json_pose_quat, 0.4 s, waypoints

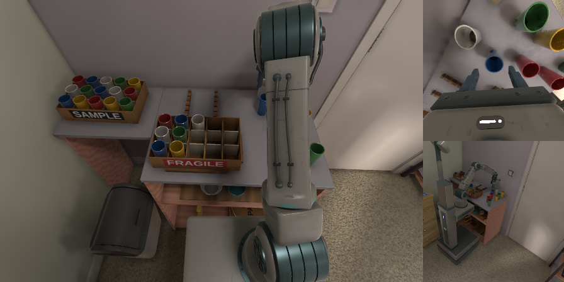R 642 -71 133, 0 0 -100, -74 -68 0, 67. Base. Head 0 54. Camera -3 149 685, 58 0 -81, 0 -100 0
{"arm": {"position": [0.642, -0.071, 0.133], "rotation": [0.001, -0.916, 0.401, -0.001], "gripper": 0.067}, "base": [0.000, 0.000, 0.000], "head": [0.000, 0.950]}

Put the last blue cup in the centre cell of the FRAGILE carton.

{"arm": {"position": [0.644, -0.076, 0.088], "rotation": [0.001, -0.916, 0.402, -0.002]}}
